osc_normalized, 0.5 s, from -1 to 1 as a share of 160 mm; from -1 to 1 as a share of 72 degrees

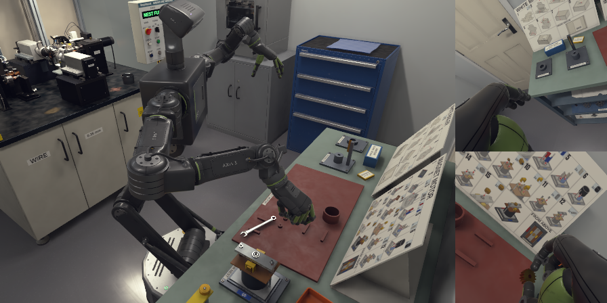R 455 -403 121, 0 -1 -100, 93 -37 0, 8, tips 17 30 107, 18 63 108, 6 45 63, -11 42 56, -22 42 51. L 333 302 306, 0 0 -100, -100 0 0, 96, tips 15 12 123, 21 -106 124, 4 -106 125, -13 -107 122, -28 -104 102. Base. Camera 376 -1083 775, -13 84 -53, 99 15 -1

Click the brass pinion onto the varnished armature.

[-0.418, -0.540, 0.231, 0.002, 0.001, 0.207, 1.00, 0.000, 0.000, 0.000, 0.000, 0.000, 0.000, 0.000, 0.000, 0.000, 0.000, 0.000, 0.000, 0.000, 0.000, 0.000, -0.005, -0.001, 0.002, 0.000, 0.000, 0.000, -1.00, 0.000, 0.000, 0.000, 0.000, 0.000, 0.000, 0.000, 0.000, 0.000, 0.000, 0.000, 0.000, 0.000, 0.000, 0.000, 0.000, 0.000, 0.000]
